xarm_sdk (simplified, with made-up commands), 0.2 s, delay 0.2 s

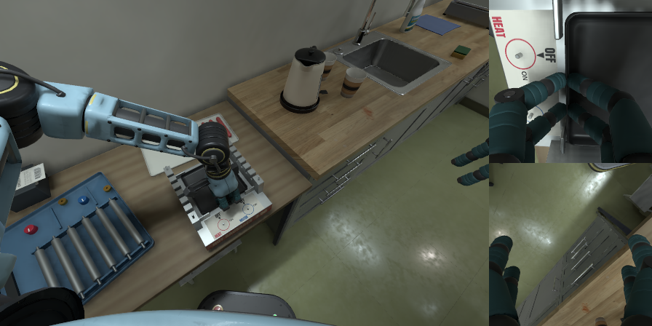R 328 -388 1070, 0 0 -100, 21 98 0, 112, tips 19 -66 131, 19 66 131, -19 66 131, -19 -66 131. L 389 80 803, -5 -5 -100, 79 61 -7, 0, tips 19 3 130, 19 -11 130, -19 -11 130, -19 4 130. Base. Camera 126 5 1346, 58 5 -81, 8 -100 0
right.set_servo_cartesian([327.8, -388.0, 1070.4, -179.8, 0.2, 167.9])
right.set_gripper_position(850)
right.move_thumb(18.6, -65.9, 131.1)
right.move_index(18.6, 65.7, 131.2)
right.move_middle(-18.6, 65.7, 131.2)
right.move_ring(-18.6, -65.7, 131.2)
left.set_servo_cartesian([389.0, 80.3, 802.8, -175.8, 0.6, 127.9])
left.set_gripper_position(0)
left.move_thumb(18.6, 3.4, 129.7)
left.move_index(18.6, -10.7, 130.5)
left.move_middle(-18.6, -10.5, 130.4)
left.move_ring(-18.6, 3.7, 129.9)
base.move(0.0, 0.0, 0.0)

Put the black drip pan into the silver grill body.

right.set_servo_cartesian([327.3, -388.1, 1070.5, -179.8, 0.2, 167.9])
left.set_servo_cartesian([388.7, 80.3, 802.3, -175.8, 0.7, 127.8])
left.set_gripper_position(44)
left.move_thumb(18.6, 8.8, 129.6)
left.move_index(18.6, -13.8, 130.5)
left.move_middle(-18.6, -13.6, 130.5)
left.move_ring(-18.6, 8.9, 129.9)
base.move(-0.2, 0.0, 0.0)
